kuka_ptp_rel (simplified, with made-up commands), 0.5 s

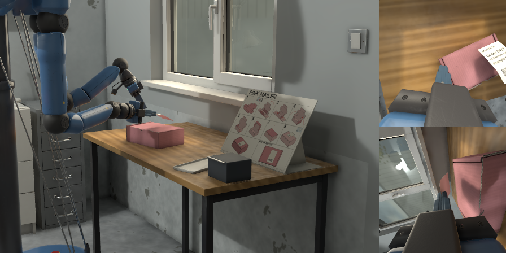R joints -39 -7 103 -43 -23 134, 527 67 909, 91 39 -17, -16 -6 -99, 0. L joints 9 6 119 9 -99 -16, 534 256 912, 46 -8 -88, -17 -98 0, 0. Torso joints 647. Base. Camera -134 -2336 1312, 32 93 -18, 94 -33 0

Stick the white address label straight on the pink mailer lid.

R: PTP_REL {A1 -2.41, A2 1.64, A3 -1.94, A4 -4.49, A5 -1.07, A6 4.51}
L: PTP_REL {A1 0.06, A2 0.03, A3 -0.08, A4 0.04, A5 0.03, A6 -0.04}
